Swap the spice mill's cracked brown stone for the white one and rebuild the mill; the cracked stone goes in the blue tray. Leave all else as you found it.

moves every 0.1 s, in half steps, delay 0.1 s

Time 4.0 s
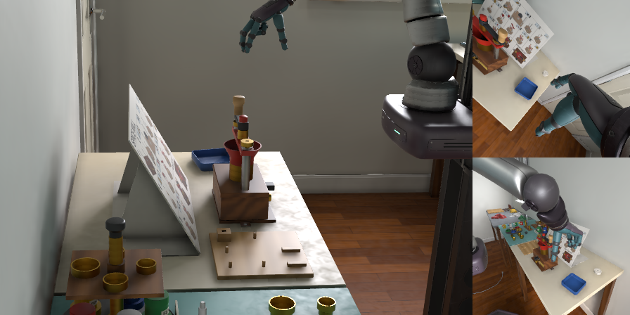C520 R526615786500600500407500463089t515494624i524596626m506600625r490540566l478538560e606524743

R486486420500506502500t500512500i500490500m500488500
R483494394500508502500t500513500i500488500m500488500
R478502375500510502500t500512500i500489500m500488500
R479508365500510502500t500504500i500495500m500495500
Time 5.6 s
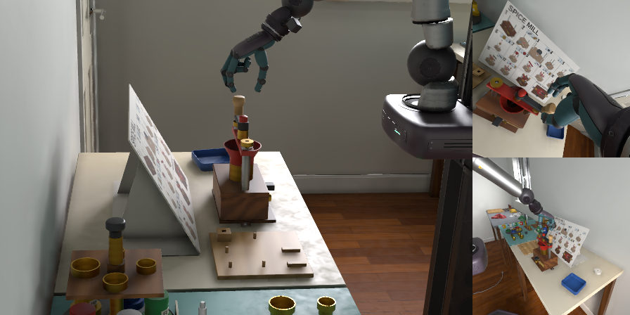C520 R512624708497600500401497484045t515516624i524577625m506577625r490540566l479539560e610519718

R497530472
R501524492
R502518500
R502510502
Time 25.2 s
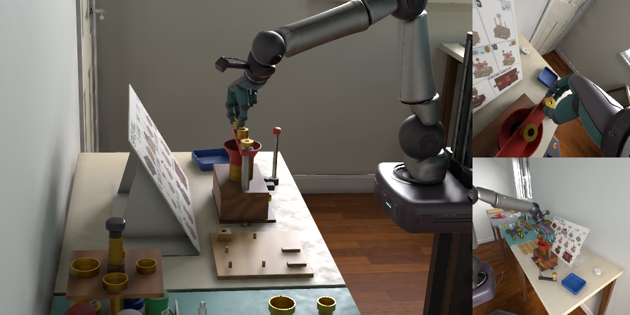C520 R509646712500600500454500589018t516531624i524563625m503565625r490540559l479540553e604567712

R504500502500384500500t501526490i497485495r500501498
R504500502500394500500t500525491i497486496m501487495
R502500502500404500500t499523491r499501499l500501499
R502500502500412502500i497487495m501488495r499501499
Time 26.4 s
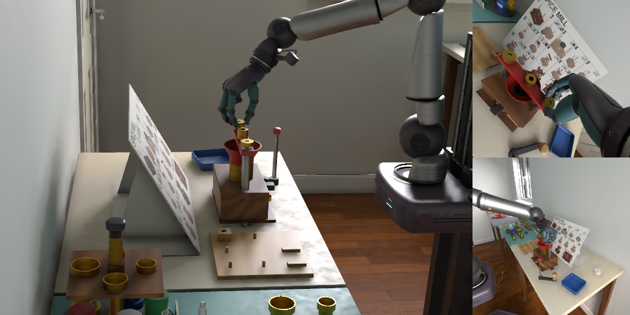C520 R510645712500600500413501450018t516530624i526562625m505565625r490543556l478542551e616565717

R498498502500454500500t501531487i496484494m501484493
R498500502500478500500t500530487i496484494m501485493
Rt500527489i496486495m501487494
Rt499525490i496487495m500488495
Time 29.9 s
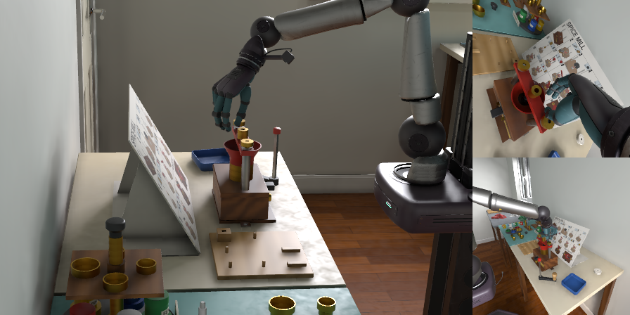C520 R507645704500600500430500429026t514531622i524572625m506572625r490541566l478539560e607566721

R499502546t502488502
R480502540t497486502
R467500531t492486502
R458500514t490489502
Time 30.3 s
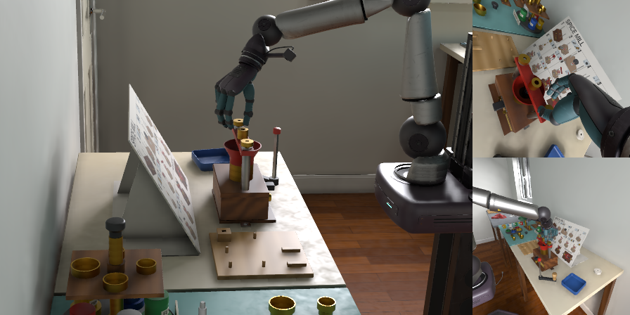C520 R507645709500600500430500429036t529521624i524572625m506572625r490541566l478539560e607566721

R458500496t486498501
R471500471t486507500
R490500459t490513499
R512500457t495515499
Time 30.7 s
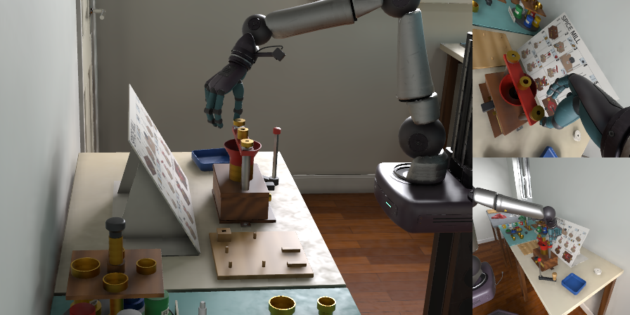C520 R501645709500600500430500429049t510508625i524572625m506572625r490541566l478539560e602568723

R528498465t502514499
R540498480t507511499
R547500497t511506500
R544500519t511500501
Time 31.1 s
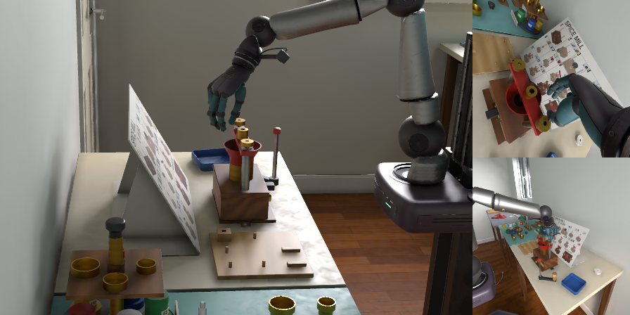C520 R504644703500600500430500429028t506529622i524572625m506572625r490541566l478539560e604567721

R537502536t510494502
R525500551t506490503
R514500556t502486503
R506500545t497485502
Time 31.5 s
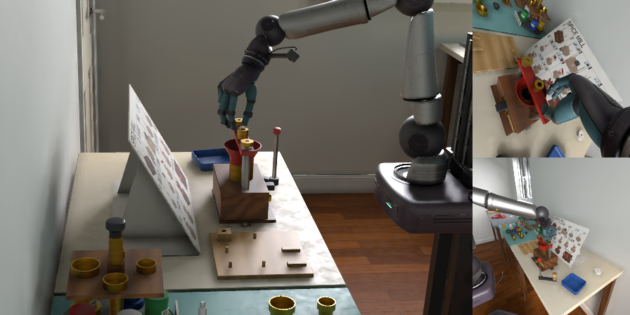C520 R510644709500600500430500429030t522527624i524572625m506572625r490541566l478539560e610566720

Rt494489501
Rt495497500
Rt497502500
Rt498504500
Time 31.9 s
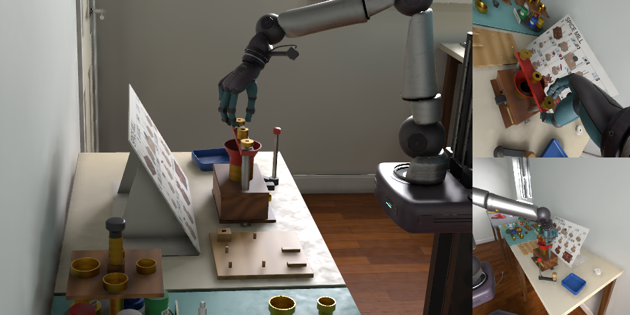C520 R510645712500600500430500429039t516518625i524572625m506572625r490541566l478539560e609566721

hold
hold
R500498500
R488500499
R472500495
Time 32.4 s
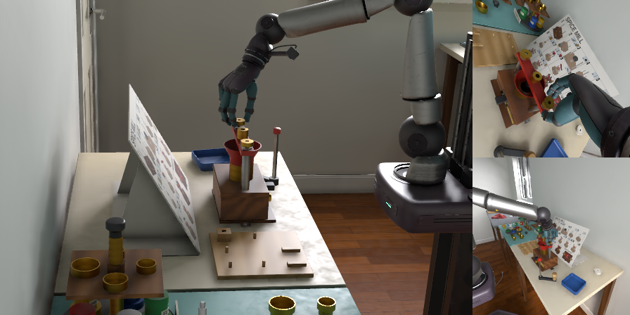C520 R510645712500600500430500429036t515521625i524572625m506572625r490541566l478539560e609566721

R459500490
R455500483
R463498470
R476500459t501506499
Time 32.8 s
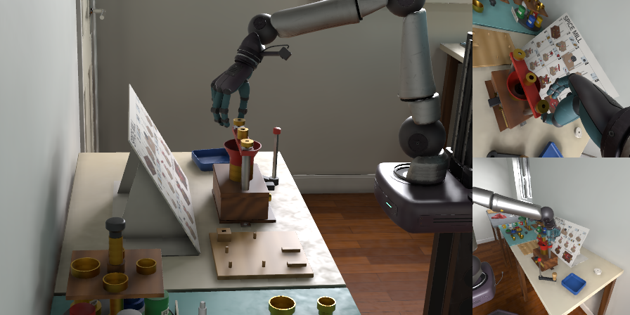C520 R504645711500600500430501429041t514516625i524572625m506572625r490541566l478539560e604567723

R499498454t504506499
R518500460t504504499
R539498474t506502500
R547500495t505498500
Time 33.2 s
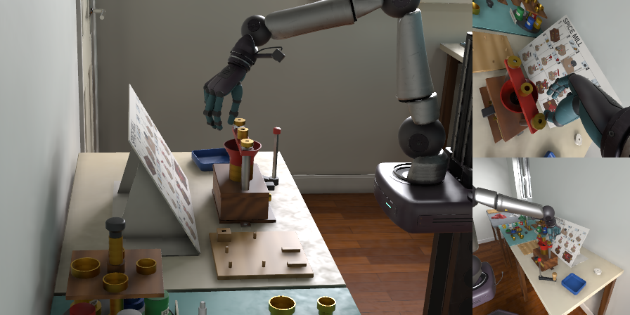C520 R501645705500600500430500429032t513525623i524572625m506572625r490541566l478539560e602568722

R544500519t503496501
R537500536t501495501
R523498549t499495501
R513496552t497495501
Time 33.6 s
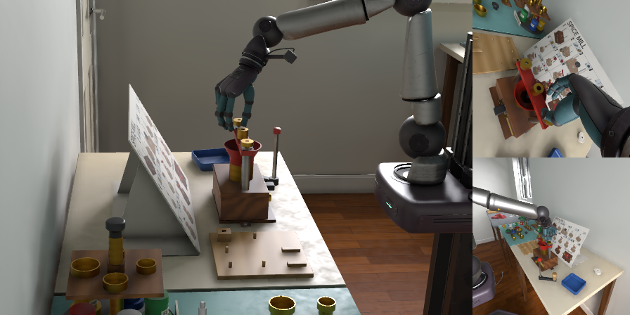C520 R508645705500600500430500429033t519524624i524572625m506572625r490541566l478539560e609566720

R506498541
Rt497499500
Rt498501500
hold
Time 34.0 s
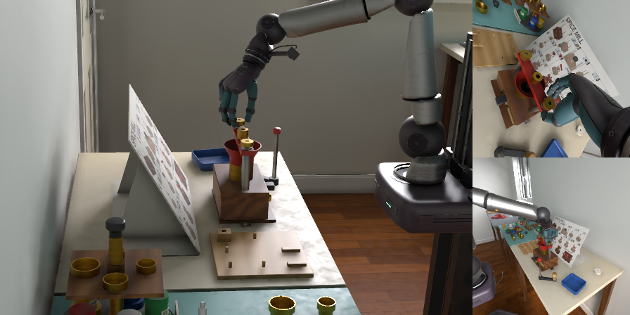C520 R510645712500600500430500429037t516520625i524572625m506572625r490541566l478539560e609566721

R502498500
Rt500501500
Rt500506500i500491500m500495500
hold
Rt500506500i500496500m500495500
Rt500505500i500499500m500495500
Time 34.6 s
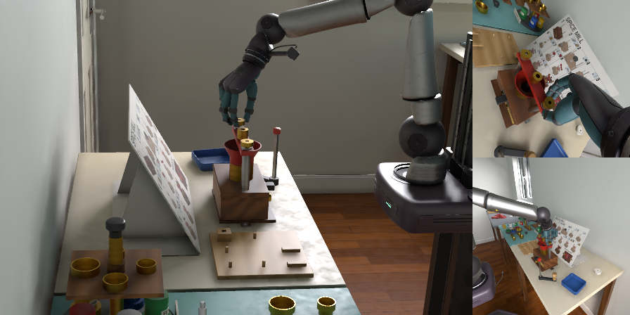C520 R510645712500600500430500429026t515525625i524566625m506568625r490541566l478539560e609566721

Rt501511497i499495499m500495498r500500499
Rt503533487i498483494m500485493r500500497l501501498
Rt506548473i496474489m499477488
Rt506544476m499479489r500500497l501501497
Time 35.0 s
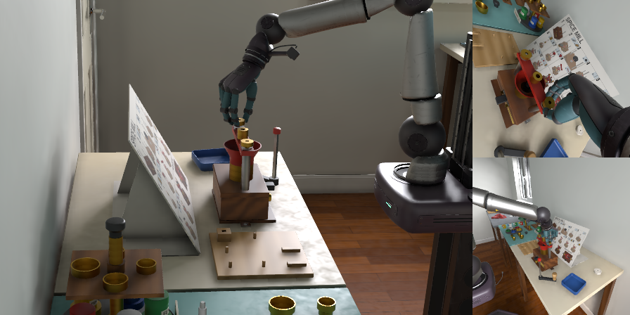C520 R510645712500600500430500429022t515529624i524565625m506565625r490541565l479539559e609566721

Rt506542478m499479490r500500497
Rt504540480i501475490m500481491l500500498
R502498500t502537482i502478492m500484493r500500497l500500498
Rt500532486i500481494m500488495l500500498
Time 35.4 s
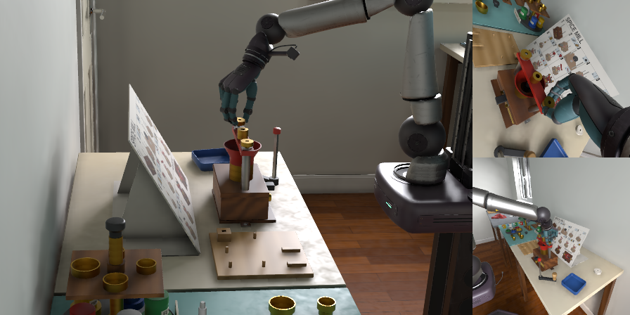C520 R510645713500600500430500429019t517529624i524565625m506563624r490541561l479540556e609566721

R504494498t501526490i497486496m500490496r500501497l500501498
R502492500t501518494i498490497m500493497l500501498
R502492500t501512496i499492498m500495498r500501497l500501498
Rt501509498i499494499m500496499l500501498
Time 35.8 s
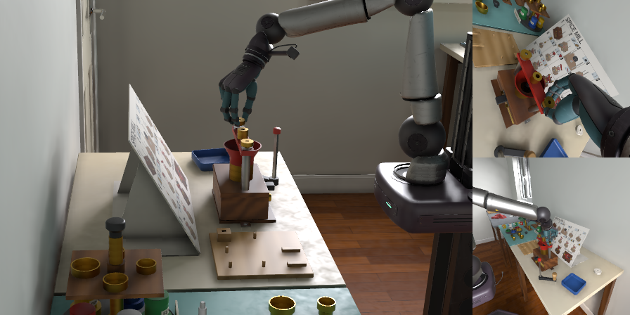C520 R510644712500600500430500429020t514529624i524565625m506565625r490541558l478541553e609566721

Rt502511498i499492498r500501498
Rt502517495i498489497m499492497
Rt503522493i498488496m499491496
Rt503520493r499501500
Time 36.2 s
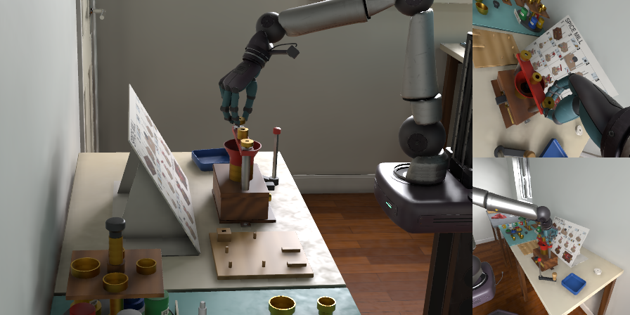C520 R510644712500600500430500429022t514528624i524565626m506565625r490542556l478542551e610566721

Rt503520494i498487496m500491497
R502496500i498488496
R502490500t503519495m500492498
R502482500
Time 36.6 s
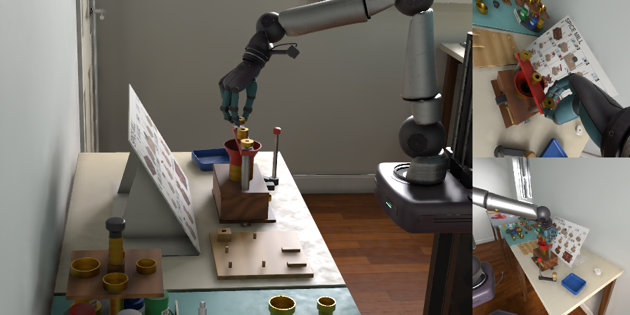C520 R510644712500600500430500429021t514528624i524564625m506564625r490543556l478542551e610566721

R502474502i498489497
R497476512500504500500t503518494m500493497
R490484521500512500500t503517495i499491497m500494497
R480506540500522500500t502515496i499491498m500495498
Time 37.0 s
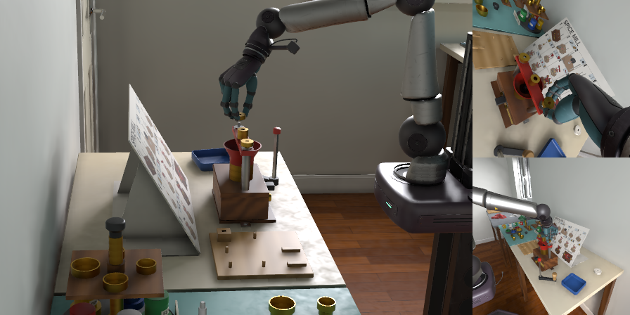C520 R510640713500600500430500429021t515528625i524564626m506564625r490543556l478542551e610566720

R468528557500532500500t502514496i499491497
R458552574500542500500t502515496i498490497
R451570584500550500500
R447582585500552500500
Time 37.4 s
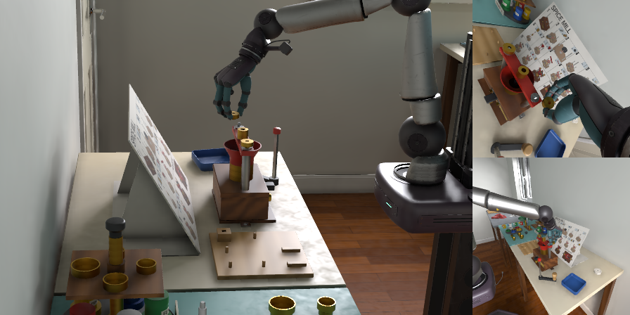C520 R505644721501600500419500441021t515528624i524564626m506564625r490543556l478542551e607567722

R443590583500550502500t502516496
R440594574502544502500
R435600564502540502500
R431602549502534500500
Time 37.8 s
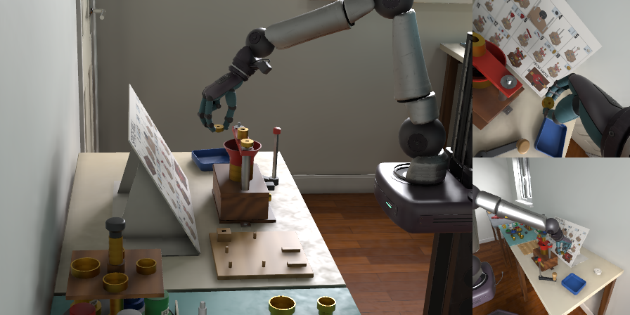C520 R495658734501600499406500467021t515528625i524564626m506564625r490543556l478542551e597570726

R428606537500528500500
R425604525500520500500
R428600513502512502500
R437584504502508502500
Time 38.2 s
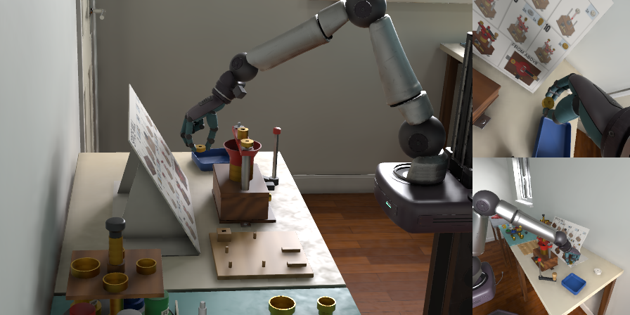C520 R483676742501600499401501483021t515528625i524564626m506564625r490543556l478542551e582577730

R452568499
R470546497
R486530499
R496518498
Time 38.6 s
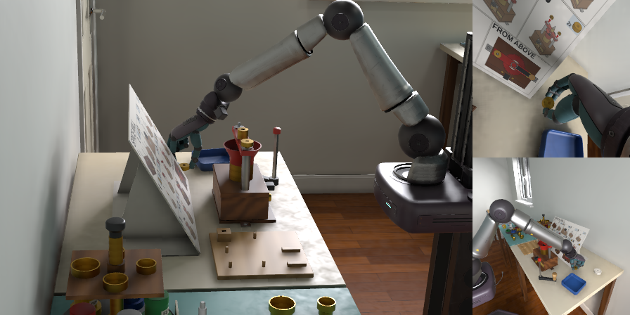C520 R474689742501600500401501487021t515528625i524564626m506564625r490543556l478542551e570586733

R500512500
R502508500
R502504500t502515496
hold
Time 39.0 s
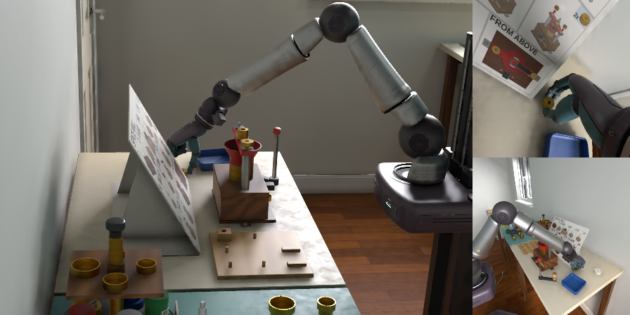C520 R473691742500600500401500487021t515528625i524564626m506564625r490543556l478542551e569587734

hold
Rt502511497i499492498m500496499
Rt501504499i500497499m500499499
R502496500t500499500i500501500m500501500
R502490500t500497500i500504500m500503500
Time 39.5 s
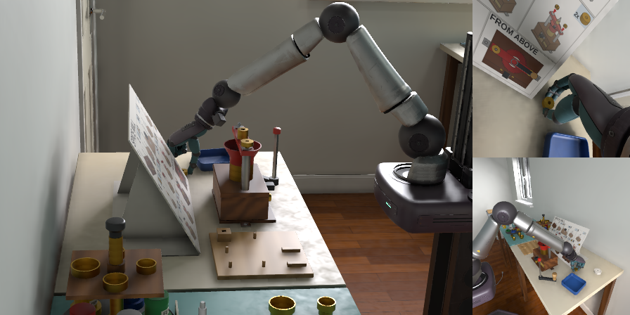C520 R473692742500600500401500487022t515527625i524564626m506564625r490543556l478542551e569587734

R502480500t500495500i500505500m500505500
R504468500t500484500i499517500m500517500r500499502l501498502
R512448501i499516500m500516500r500498506l500499503
R522430500m500512500r500499504l501498506
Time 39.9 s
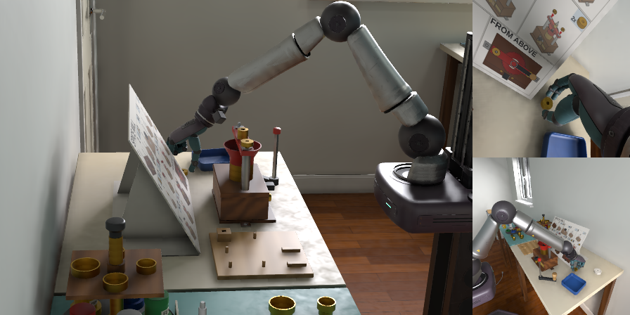C520 R473689742500600500401500487036t515520625i524572626m506572625r490543557l478541552e570586733

R536408498500504500500
R545394494500508500500r500500502l500500503
R554384485500512500500l500500502
R555382477500516500500r500500502
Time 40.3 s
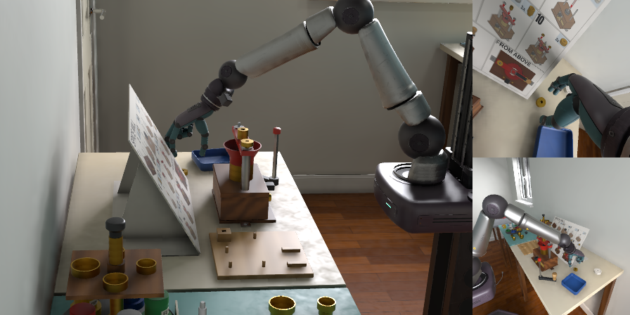C520 R479673742500600500401500489059t515510625i523584626m506583625r490541562l478540557e582576727

R558384466500522500500t500501500r500500502
R559388456500530500500r500500502l501500501
R560396442500538498500r500500502
R560406428500546498500
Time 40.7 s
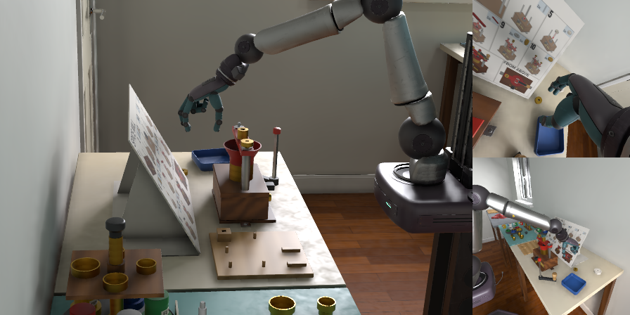C520 R488654736500600500400500503058t515510625i523584626m506583625r490541564l479539559e597569716

R559420414500554498500r500499501
R556432401500560500500
R553448393500566500500r500499501
R550460386500572500500
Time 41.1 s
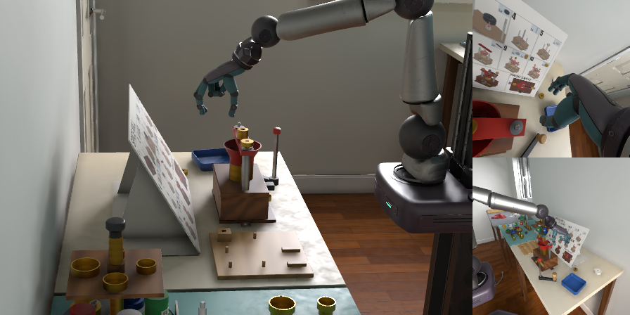C520 R498641721501600500406501533058t515510625i523584626m506583625r490540566l479539559e611566710

R546470382502574500500
R543476378502576500500
R543484376502576500500
R543488374500576500500
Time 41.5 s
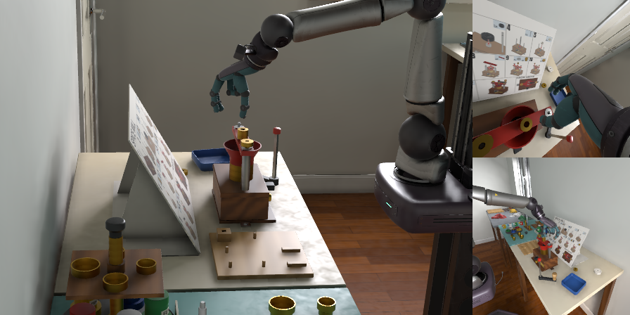C520 R505637704500600500424500565058t515510625i523584626m506583625r490540566l479539559e612566707

R542494380500572498500
R541500390500566498500
R533510413500552498500
R524520438500538498500
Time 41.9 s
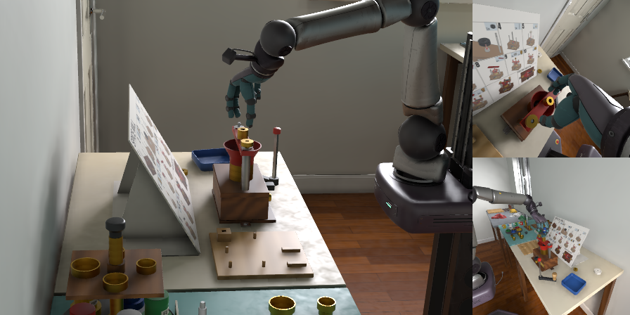C520 R512635682499600500461500592058t515510625i523584626m506583625r490540566l479539559e604569694

R514526465
R507526487
R504520496
R502514500
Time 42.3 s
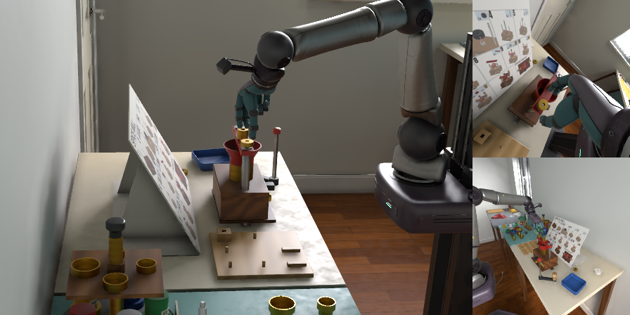C520 R514639676500600500473500596058t515510625i523584626m506583625r490540566l479539559e602571690

R502506502500500500500
R502504502
hold
hold
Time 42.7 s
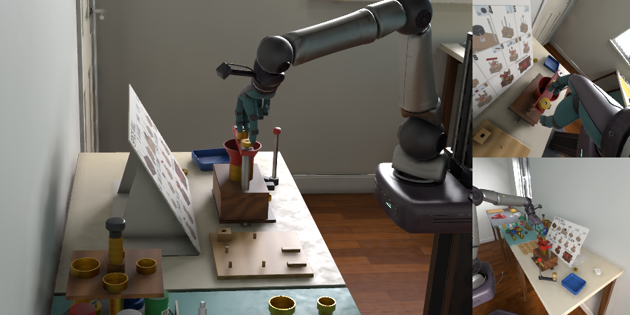C520 R514641676500600500473500596058t515510625i523584626m506583625r490540566l479539559e602571690

hold
R502498502
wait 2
R500514504t500511500i500488500m500488500
R500526504
R500530504t500511500i500488500m500488500
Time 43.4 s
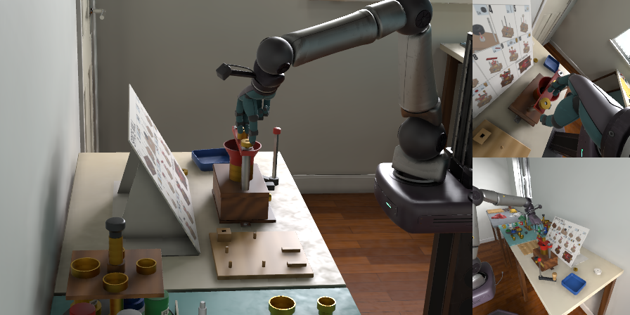C520 R514642676500600500473500596042t515518625i523575626m506575625r490540566l479539559e601571690

R502522502t500511500i500492500m500490500
R502510502t500509500i500494500m500495500
Rt500504500i500494500m500495500
R502500502t500504499i500497499m500497499
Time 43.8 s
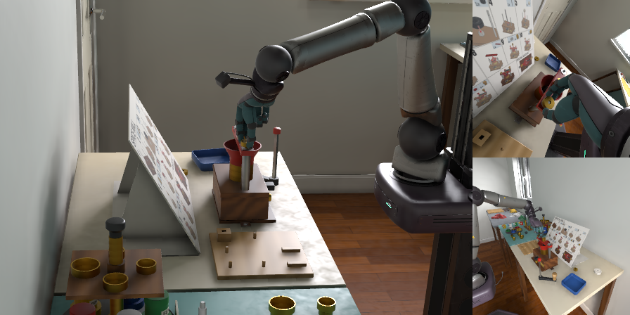C520 R514645676500600500473500596025t515527625i524567626m506567626r490540566l479539559e601572689

Rt501514495i499492497m500492497r500501498l500500498
Rt503524491i499488496m500488495r500500497
Rt503524491r500500497l501500497
Rt503527490i498486496m499486495r500500497
Rt504530487i497484494m499484493r500500497l501501498
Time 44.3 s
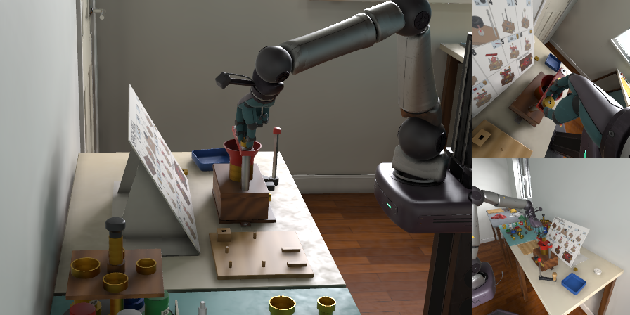C520 R514646676500600500473500596021t515530624i524566625m507566625r490540564l479539557e601572689

R500498502498490500500t507544475i496475490m499477488r500500497l500500498
R502498502498472500500m499477488r500500497l500500498
R500498502498440500500l500500498
R500498502500404500500t508542477i496478491m495478489r500501497l500501498
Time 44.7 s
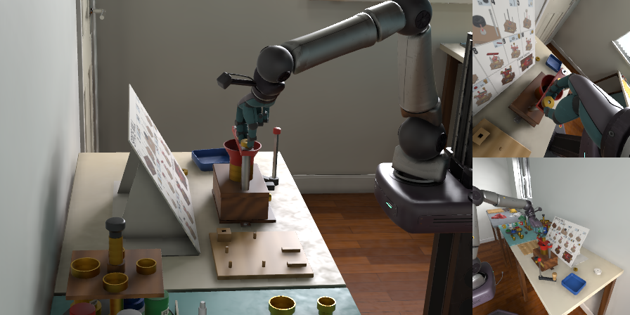C520 R515646676501600500468500595020t514530624i524565625m510565625r490540560l479540554e602571690

R502498502500376500500t507538481i497480493m498480491l500501498
R502498502498360502500t507534484i497482493m499483492r500501498l500501498
R502498502498366502500t506531486i498484494m499485493r500501499
R502498502498382502500t505528488i498486495m498487494r500501499l500501499
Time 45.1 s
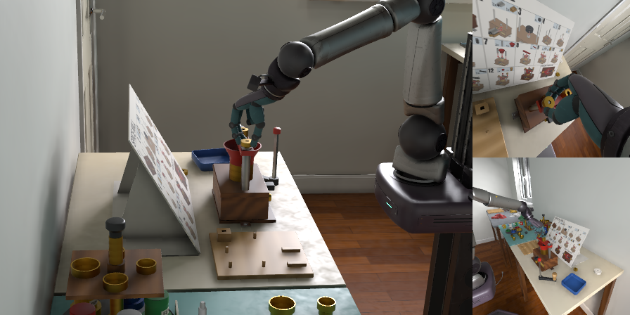C520 R515646676501600500419501559020t514530624i524565625m507565625r490541557l478541552e612566703

R502498500500400502500t504526490i498486496m499488495r500501499
R502500500500410502500t504528488i498484495m500487495r499501499
R500500500500416502500t504532486i497482494m500485494r499501499
R500498500500418502500t504534485i497481493m500484493
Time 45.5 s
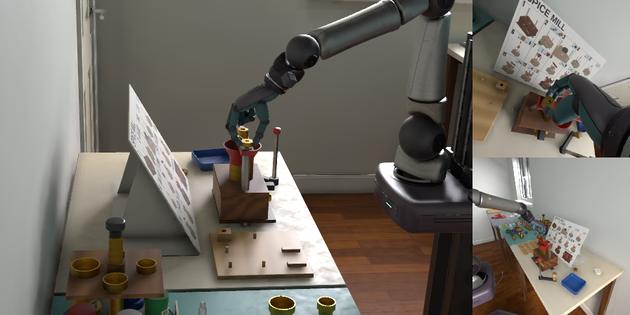C520 R515646677501600500400501500020t516530624i524566625m506565624r490542556l478542551e619565711

R500498500500420500500t504535483i497480493m499483492
R500498500500420500500t504536483r500501500
R500498500498418500500t504536482i498479492m499482492
R500498500498430502500t504537482m500483492
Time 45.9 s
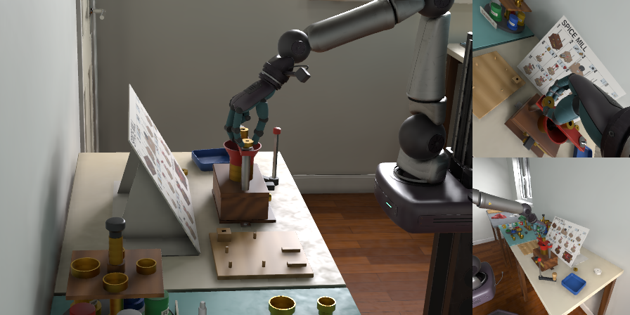C520 R514645677501600501413501450020t516530624i523566625m505564624r490543556l478542551e617565711

R500498500498452502500
hold
Rt503536483i498480493m500485493
R502498500500496500500t503535483i498481493
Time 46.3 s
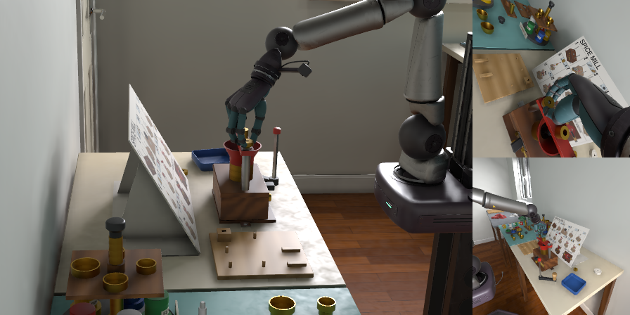C520 R514645677500600500429500430019t516530624i523565625m505563624r490543556l478542551e614565711

Rt503534484
Rt503533485i497482494m501486494
hold
R500498500t501525491i498486496m500490496
